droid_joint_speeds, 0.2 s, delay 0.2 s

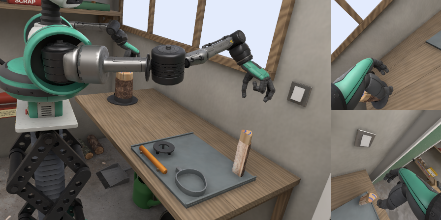R joints 96 31 -82 55 50 -86 71, 678 -311 346, 5 -2 -100, 66 -75 5, 62, tips 15 8 125, 24 85 126, 6 86 125, -10 40 66, -21 39 60. L joints 32 92 -24 131 68 -69 50, 415 322 293, 0 0 -100, -100 -10 0, 43, tips 15 -18 124, 23 -76 125, 6 -76 126, -10 -40 66, -22 -39 59. Torso joints 376. Base. Camera -62 -1003 643, 44 82 -38, 90 -43 11

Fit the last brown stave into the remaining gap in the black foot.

[0.08, 0.01, -0.21, -0.08, 0.18, 0.01, 0.07, 0.35, 0.000, 0.000, 0.000, 0.000, 0.000, 0.000, 0.000, 0.000, 0.000, 0.000, 0.000, 0.000, 0.000, 0.000, 0.000, 0.02, -0.02, 0.02, 0.00, 0.02, -0.04, -0.01, 0.56, 0.000, 0.000, 0.000, 0.000, 0.000, 0.000, 0.000, 0.000, 0.000, 0.000, 0.000, 0.000, 0.000, 0.000, 0.000, -0.009, 0.000, 0.000, 0.00]
